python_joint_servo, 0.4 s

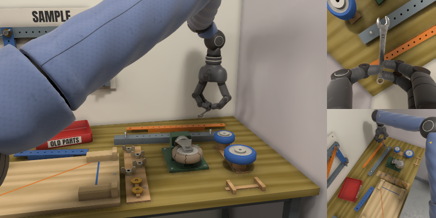R joints -30 126 0 69 -65 41 47, 665 -910 93, 3 1 -100, 74 67 3, 4, tips 0 -15 158, 15 12 160, -15 12 160. Torso joints 466. Base. Camera -316 -415 434, 91 -28 -30, -30 -95 -2
arm.servo_j([-0.529, 2.196, -0.008, 1.203, -1.129, 0.718, 0.822])
arm.gripper.move(0.004)
arm.move_thumb(0.000, -0.015, 0.158)
arm.move_index(0.015, 0.012, 0.160)
arm.move_middle(-0.015, 0.012, 0.160)
torso.move(0.466)
base.move(0.000, 0.000, 0.000)

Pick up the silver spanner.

arm.servo_j([-0.383, 2.210, -0.110, 1.406, -1.067, 0.706, 0.468])
arm.gripper.move(0.000)
arm.move_thumb(0.000, -0.007, 0.153)
arm.move_index(0.015, 0.005, 0.156)
arm.move_middle(-0.015, 0.005, 0.156)
